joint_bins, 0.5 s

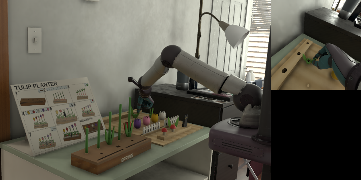R joints -12 67 -44 67 11 26 83, 740 -207 57, 37 5 -93, 13 -99 0, 0, tips 15 38 125, 16 55 126, 6 44 74, -10 40 66, -21 39 60. Torso joints 612. Base. Camera -331 1245 495, 60 -78 -17, -79 -61 5

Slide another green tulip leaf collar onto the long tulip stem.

128 127 128 128 128 129 128 0 128 135 126 129 121 125 128 128 123 128 128 123 129 129 124 128 128 128 128
